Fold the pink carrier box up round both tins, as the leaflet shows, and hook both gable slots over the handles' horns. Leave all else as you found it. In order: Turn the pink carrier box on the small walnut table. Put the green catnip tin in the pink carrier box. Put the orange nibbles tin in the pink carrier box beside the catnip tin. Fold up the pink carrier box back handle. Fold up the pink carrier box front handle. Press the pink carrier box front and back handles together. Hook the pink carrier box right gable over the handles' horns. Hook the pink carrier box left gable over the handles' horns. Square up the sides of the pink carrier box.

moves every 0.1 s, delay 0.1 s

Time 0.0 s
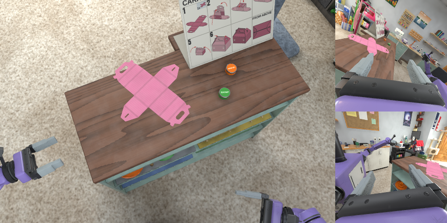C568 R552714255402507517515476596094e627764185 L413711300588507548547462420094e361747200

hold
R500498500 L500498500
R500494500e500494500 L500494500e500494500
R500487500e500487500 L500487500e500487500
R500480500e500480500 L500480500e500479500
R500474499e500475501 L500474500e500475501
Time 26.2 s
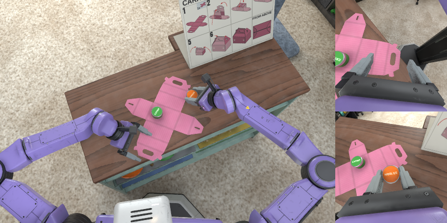C568 R522741362444572540558499582045e611691280 L480744311561576480463505407094e376691277

R454509461500483501500
R459510465499485500500
R472507476499490500500
R486504488
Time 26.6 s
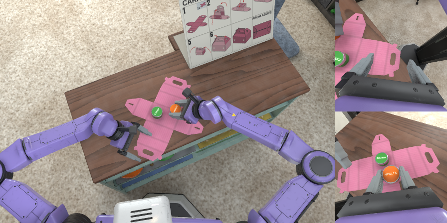C568 R506743347436572528540500592045e608691283 L480744311561577480463505407094e376691277

hold
hold
hold
R500509500
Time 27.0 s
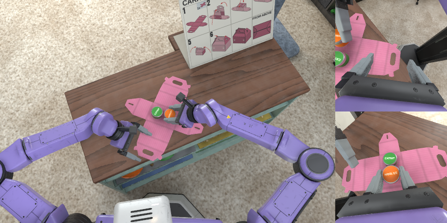C568 R502744344435572525536500593045e607692285 L480744311561577480463505407094e376691277

R500517500
R500520499
R501515500
R501508500
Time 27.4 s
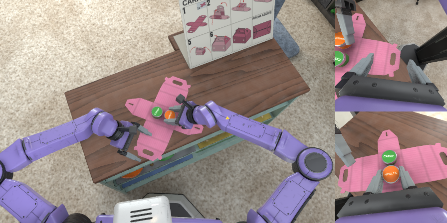C568 R502749344435572525536501593045e607693285 L480744311561576480463505407094e376691277

R500503500501500500517
hold
hold
hold
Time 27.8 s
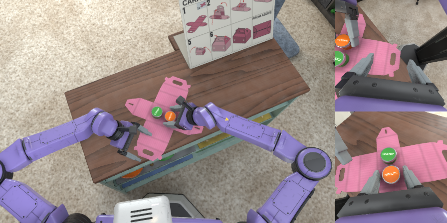C568 R502751344435572525536500593062e607694285 L480744311561576480463505407094e376691277

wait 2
R504487503499500500503
R508475508499500500504
R511468520499500499500
R512474531498500499514
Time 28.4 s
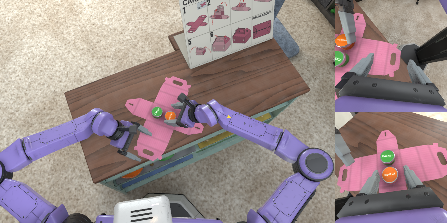C568 R504746346435572525536500593066e607693285 L480744311561576480463505407094e376691277

R512483544498500498500
R514492552497500498513
R516500555497500498500
R519506555497500498500
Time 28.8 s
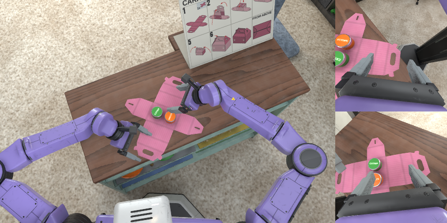C568 R508740361437574522536502593093e603692288 L480744311561577480463505407094e376691277

R519511552497500499500
R517514547498500499500
R511511531499501499500
R506506515
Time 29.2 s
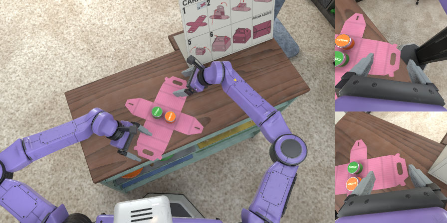C568 R514744379438576519535506593093e592696296 L480744311561577480463505407094e376691277

R502501504
hold
hold
hold
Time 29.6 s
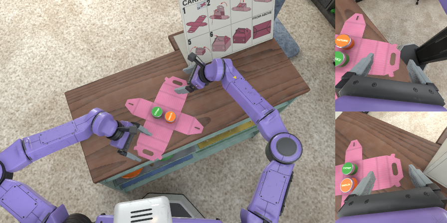C568 R515744381438576520536505593093e590697298 L480744311561577480463505407094e376691277

hold
hold
R498507497 L501508503
R497515495499499500500 L502515506501499500500
R496519494 L503519508
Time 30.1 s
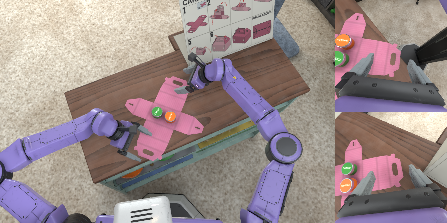C568 R515745381438576520536505593093e590697298 L480745311561576480463505407094e376691277

R497517495 L503517507
R498512495 L502513505
R499510496 L501510503
R499506497 L501506502
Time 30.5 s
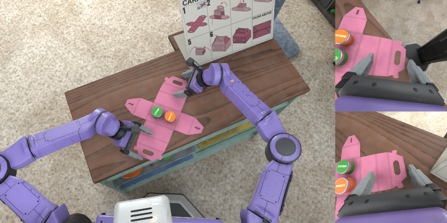C568 R514751379438577519535506593093e590700298 L480751314561577481464506407094e377693280

R498503497 L502504503
R497503495 L503504505
R497502494 L503503507
R497500495 L503500507
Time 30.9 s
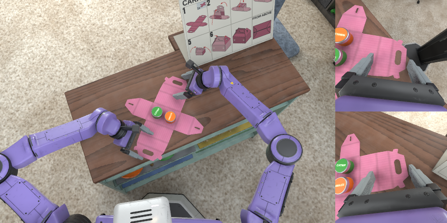C568 R514752379439576520536505593094e591700297 L481752314561577480464504407094e378693281

R498497497 L503498506
R498494498 L502494505
R497492497 L501491503
R498494499 L500492500
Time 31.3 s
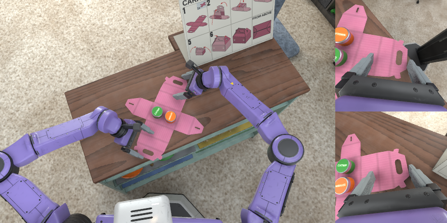C568 R514751378439577520536505593094e592699297 L481752315561577479463503407094e379693282

R499499502 L499498497
R500505503 L499504497
R501508502 L499508498
R499506498 L501506501
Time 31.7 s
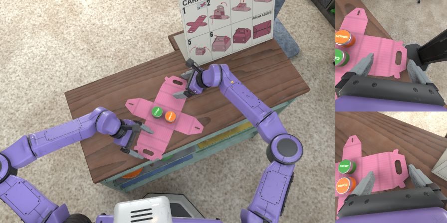C568 R514750379439577519536506593093e591699297 L481750314561577481464506407094e378692280

R498502495 L502503504
R498496495498500501500 L502497505503500499500
R499491497495500502500 L502491505505500497500
R498486498491500504500 L501485505509499496500
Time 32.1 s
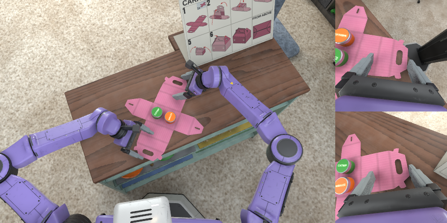C568 R513751378438577519536506593094e591700297 L481752314561577481464505407094e378693281

R497483497489499505500 L501482503511499495500
R497481496487499505500 L500481502513499495500
R498481496487499505500 L500481503514500494500
R498481496486500506500 L501480504514500494500
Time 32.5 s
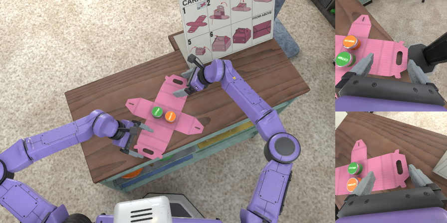C568 R514746378435575510535518592094e589699298 L481746315565575490465518408094e375693277

R498481496486500506500 L501480505514500494500
R497481495486500506500 L502479506514500494500
R497480493487500505500 L502479508513500495500
R496479491489500505500 L503480509511500495500
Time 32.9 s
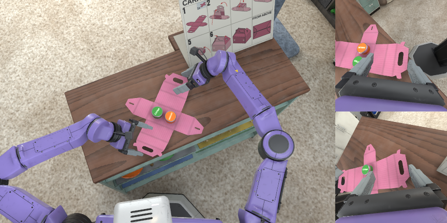C568 R513739377430572498534535587094e584698300 L481739316570572502466535412094e372693272

R496479489491500504480 L504479510510500496480
R496479487493499503500 L505478511508500497500
R495480487494499502460 L505479512506500498460
R497487492496500502460 L503487508503500498460
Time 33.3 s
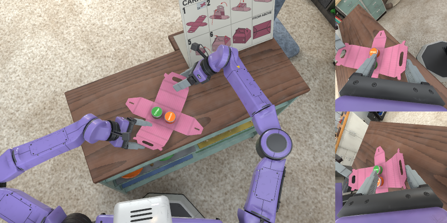C568 R512732373427568490532547583074e583696301 L482732320573568511468547418074e371692270

R499495498498500501460 L501495503502500499460
R501501501499500500474 L500501499501500500474
L500501499500500500500
R500500500500500500500
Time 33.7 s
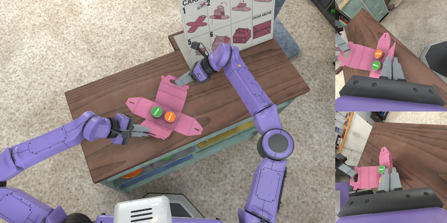C568 R511729371426566487531550581006e583695300 L483729322574566513469550419006e371692270

R500500500500500500494 L500500500500500500494
hold
hold
hold
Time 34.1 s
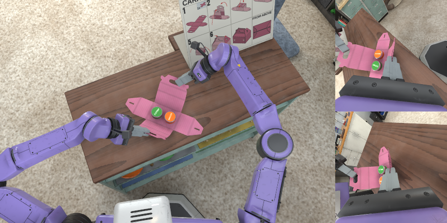C568 R511729372427567488532550581001e582695300 L483729321573567512468550420001e371691270

R498496494506501498500 L502496507494501502500
R495492488512504496500 L505492513488503505500
R492489482517504494500 L508490518483504507500
R491489480518503493500 L510490519482503507500
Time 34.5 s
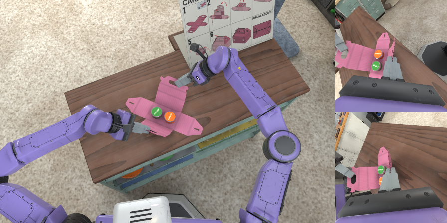C568 R510727369429570496536542583001e587693298 L484727324571570505464542417001e374690274

R490491480517501493500 L511492520482502507500
R489493480516500493500 L511494520484501507500
R490496481513499494500 L511497518486500506500
R491500482510499496500 L510501517490500504500
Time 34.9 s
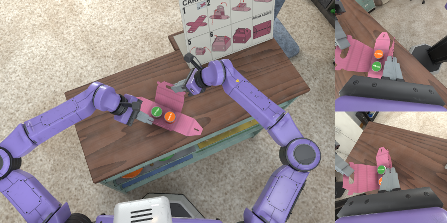C568 R507724362435575513541520589001e596688292 L487724331565575488460520411001e384684285

R493505486502500499500 L508506513497500501500
R494511489494500503500 L506511511505500497500
R496516494487500506500 L505517508512500494500
R497520497482500508500 L504520507516500492500
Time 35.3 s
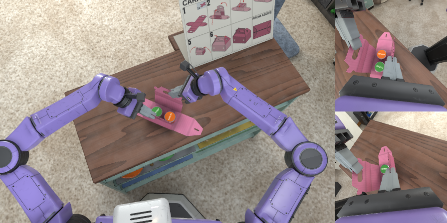C568 R505724357436575514540517590001e599686289 L489725335564575487460518410001e389683290

R498518498481500509500 L504518506518501491500
R497514496482500509500 L503513505519501491500
R497510495489500505500 L504504509515501493500
R497506496498500501500e500500500 L504496515511500494531
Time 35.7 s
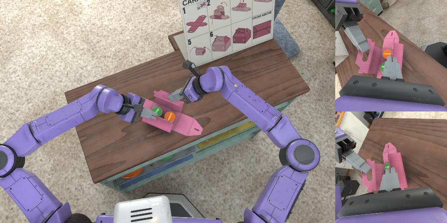C568 R504730355429570499537540584001e598692292 L490730338571570502462541417001e384688287

R498503496505500498500 L505490520507500496500
R498502496508500496500 L504488521506500497540
R498501496509500496500 L503487520504500498531
R498500496510500495500 L503489519501500500540
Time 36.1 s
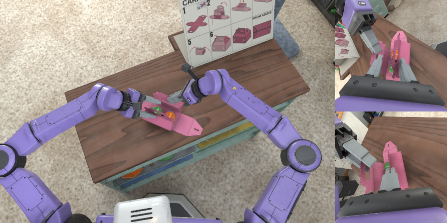C568 R503731354430572503538534586001e599691291 L491727344574566509464550421060e384689287

R499499497510500495500 L502495515495500503529
R499498497511500494500 L502501511489500505504
R499496497512500494500 L502506506484500508500
R499495497513499493500 L502508504481500509494
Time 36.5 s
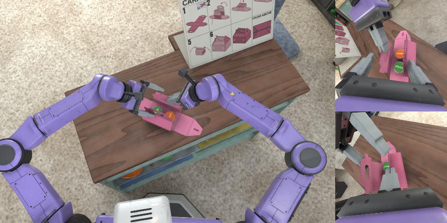C568 R503731353435575513541520589001e600688289 L492726349572569503463543418090e389688291

R499494497513499493500 L501509501480500510500
R499494498513500494517 L500510499480500510492
R499495498509500496500 L499512497480500510500
R502496498 L498511497481500509489
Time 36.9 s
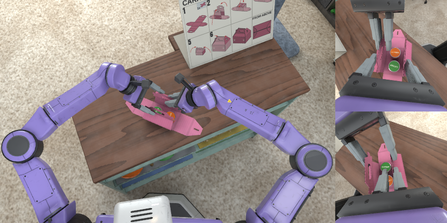C568 R503728352440576525541502591018e602684287 L492729349564575485459517410079e398686297

R515495493 L499511498487500507500
R530493486 L499509499493500503495
R543494478 L500509499
R548499471 L500509498500500500490
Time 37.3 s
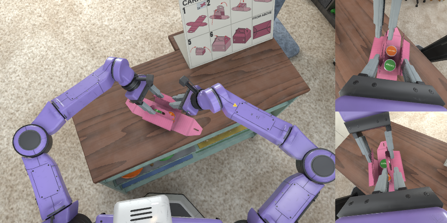C568 R509727349441576527541500591018e605683283 L492732349559576473459500409063e404686300

R549509467 L500510499
R548519464499500499497 L501509500500500501490
R546526462 L501508501500500500490
R544529463 L501507500500500500490
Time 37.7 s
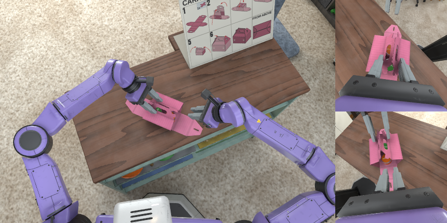C568 R526730338441576527541500591015e619688268 L492735349558577473458500409043e404687301

R540535468 L500507500500500500490
R534540475 L500506499500499500490
R524542484 L500505500500499500490
R514539491499499500497 L500503500500500500490
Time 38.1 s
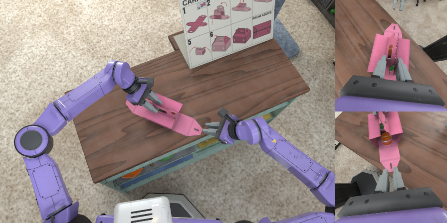C568 R540742327441576527541500591015e628697252 L492737349559577474459500409025e404688301

R506525496500500500497
R502512499 L500502500500500500497
R500502500500500499500
L500501500500500500491
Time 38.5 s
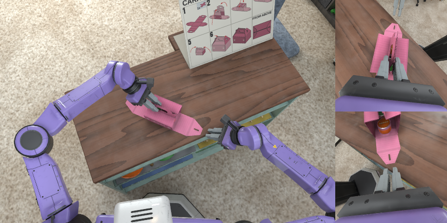C568 R542750326441576527541500591012e629701247 L492737349559576474459500409018e404688301

R500500500 L500501500500500500491
L500501501500500500495
hold
hold
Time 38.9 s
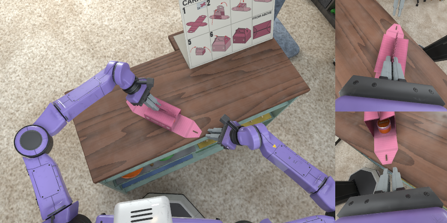C568 R542751326442577526541500591012e629701248 L492737349559576473459500409007e404688301

hold
L499499501499500498500
L497497502498500495500
L496495502497500493500
L495495502496500492500
L495494502496500493500
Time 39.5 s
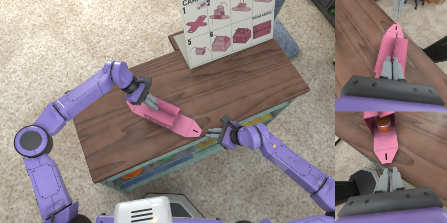C568 R542751326442577526541500591012e629701248 L491736349562573472458500409007e403689301

R499500501 L496495503497499493500
R492501504 L497496502498499495500
R485501507
R481499509
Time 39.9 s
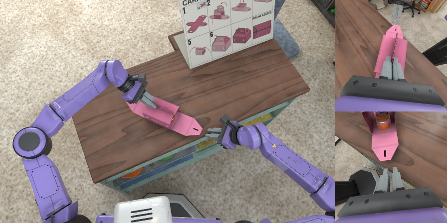C568 R542751326442577526541500591012e629700249 L490735350568567470459500409007e401692300

R481495509 L501501500500500500500
R483489508 L503503499502500504500
R485483507 L505506498503500507500
R485479507 L507508497505500510500
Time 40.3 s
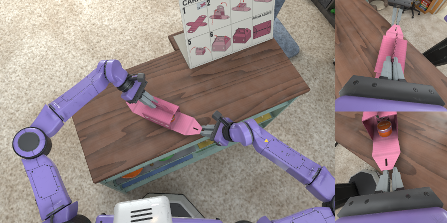C568 R535749329442577526541500591012e626697256 L489735350568567470459500409007e401692300

R484476508 L506509497505500510500
R480476509 L505507498e507490501
R478477511 L502504499501500503500
R475479512
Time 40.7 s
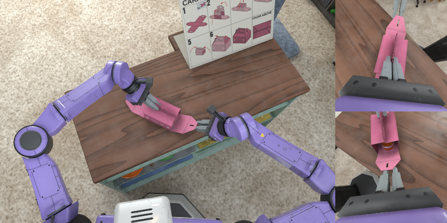C568 R529741332442577526541500591012e624693261 L492737349559576474459500409007e404688301

R476482512
R483488508
hold
R498499501
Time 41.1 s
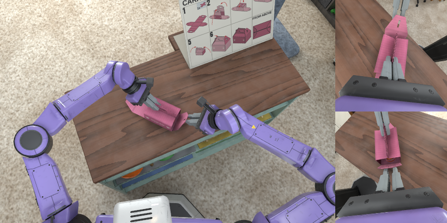C568 R521735335442577526541500591012e619688269 L492737349559576473459500409007e404687301

hold
hold
hold
R494499501500502501500
R487497502500504501500 L501501501
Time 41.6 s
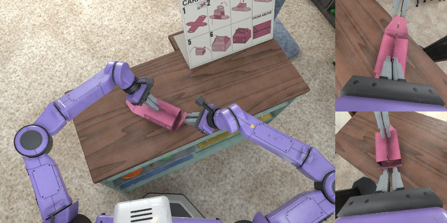C568 R520735336442577526541500591012e618688269 L492737349559576473459500409007e404687301

R482496504500504500500
R482497505
R485498506 L500501501
R487500506
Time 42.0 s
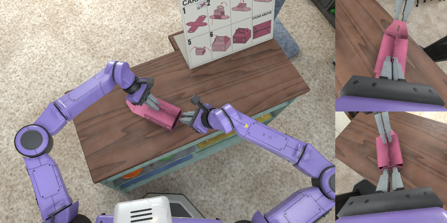C568 R515733337443577528544500590012e615686273 L492737349559576473459500409007e404687301

R489501506
R490501506
R490502506
R490502505 L501500500
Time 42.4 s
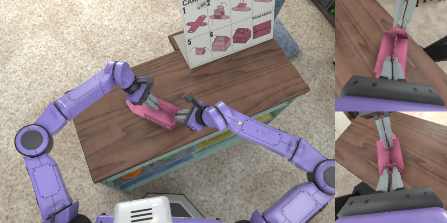C568 R511734339443577529545500590012e612685277 L492737349559576473459500409007e404687301

hold
R495501502
hold
hold
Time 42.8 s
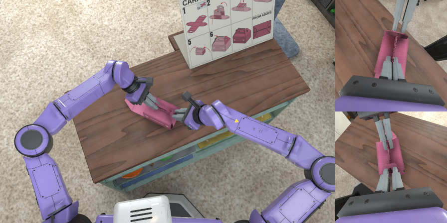C568 R509734340443577529545500589012e611684278 L491738350558577474459500409007e404687301

hold
hold
R496501501
R495501502
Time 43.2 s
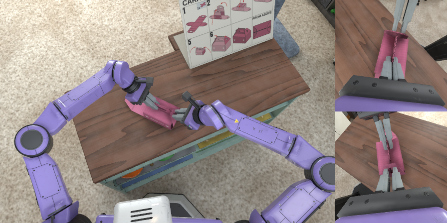C568 R509734340443577529545500589012e611684278 L491738350558577474459500409007e404687301

R494501502
R494501502
R494501502
hold
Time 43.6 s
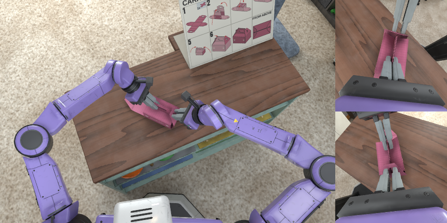C568 R509734340443577529545500589012e610684279 L491738350558577474460500409007e404687301

hold
hold
R500500499
R504499496
R508498494 L505499495
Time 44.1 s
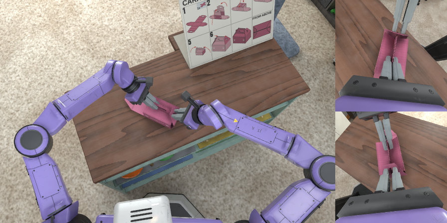C568 R509734340443577529545500589012e610684279 L491738350558577474460500409007e404687301

R509498494 L502499495
R507499496
hold
hold
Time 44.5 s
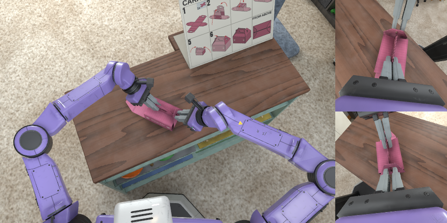C568 R512733338443577529545500590012e613685276 L492737348559576474459500409007e404687301

hold
R497501502
R494501503
R491502505
R490502505
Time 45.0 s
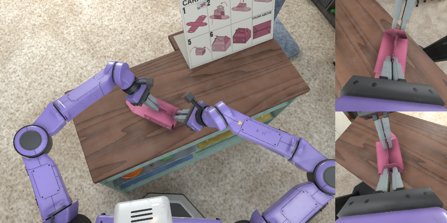C568 R511734339443577529544500590012e612685277 L492737348559576473459500409007e404687301

hold
hold
hold
R498500501
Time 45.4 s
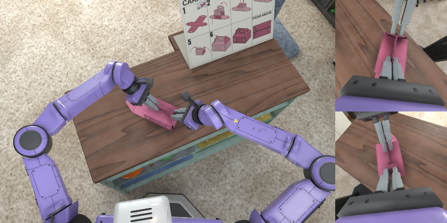C568 R509734340443577529544500590012e610684279 L491737349559576473459500409007e404687301

R498501501
R497501502
hold
R497501501
hold
R498501501
